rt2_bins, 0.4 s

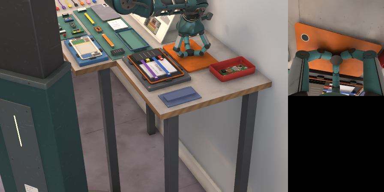R 491 -213 7, 0 0 -100, -82 -57 0, 26, tips 0 -20 135, 19 11 136, -18 10 136. Base. Camera -898 -745 836, 74 38 -56, 44 -90 -4

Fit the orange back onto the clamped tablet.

0 128 128 136 128 128 128 237 128 128 128 128 128 128 128 128 128 128 128 128
